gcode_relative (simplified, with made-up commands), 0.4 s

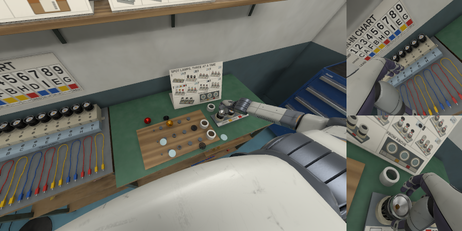R 442 -535 89, 1 -2 -100, 94 -35 2, 60, tips 15 9 124, 24 84 125, 6 84 125, -10 41 60, -22 40 54. L 412 470 401, 0 0 -100, -100 0 0, 96, tips 15 12 123, 21 -106 124, 4 -106 125, -13 -107 122, -28 -104 102. Base. Head -22 55. Camera 117 -27 745, 53 -21 -82, -37 -93 0

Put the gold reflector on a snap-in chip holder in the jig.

T1 G91 G1 X0.3 Y2.6 Z18.1 A0.0 B0.0 C0.0 S62.2
T1 M100 (index) -1.0 0.3 0.0
T1 M100 (ring) 0.1 -0.5 1.8
T1 M100 (little) -0.2 -0.2 2.4
